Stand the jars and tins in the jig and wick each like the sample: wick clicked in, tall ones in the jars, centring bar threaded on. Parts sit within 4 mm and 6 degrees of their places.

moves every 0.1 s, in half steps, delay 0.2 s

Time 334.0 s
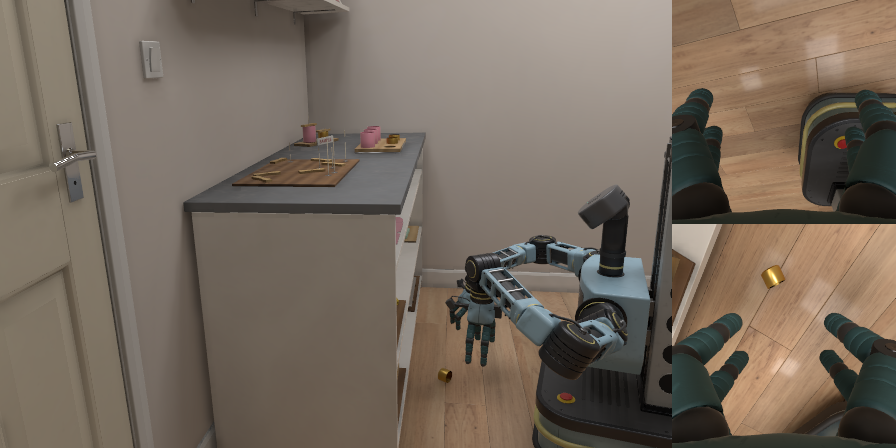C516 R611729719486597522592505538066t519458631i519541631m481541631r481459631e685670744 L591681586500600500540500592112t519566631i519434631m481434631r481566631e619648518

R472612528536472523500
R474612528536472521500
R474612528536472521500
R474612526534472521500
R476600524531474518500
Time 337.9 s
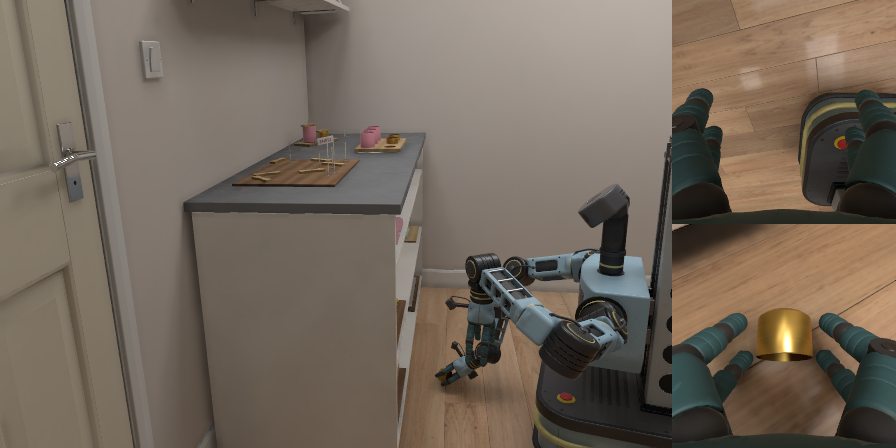C516 R598787731445567550567500574057t519463631i519536631m481537631r481463631e659683724 L591681586500600500540500592112t519566631i519434631m481434631r481566631e619647518

Rt500505500i500495500m500495500r500505500
Rt500505500i500495500m500495500r500505500
Rt500505500i500495500m500495500r500505500
Rt500505500i500496500m500495500r500505500
Rt500505500i500495500m500494500r500505500
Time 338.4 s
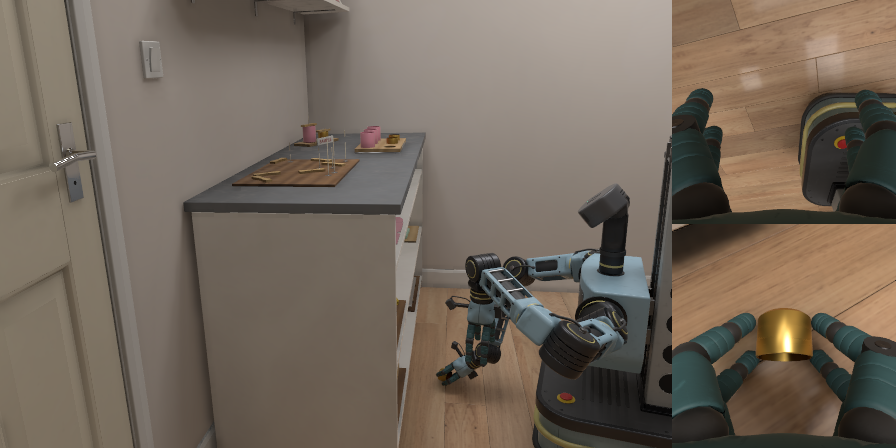C516 R598787731445567550567500574044t519470631i519530631m481532631r481469631e659683724 L591681586500600500540500592112t519566631i519434631m481434631r481566631e619647518

Rt499500500i500501500m500494500r500505500
Rt500502499i500497499m500496499r500503499
Rt500506498i500491498m500492497r500508498
Ri500492498r500507498
Rt500505499i500493499m500494498r500506499
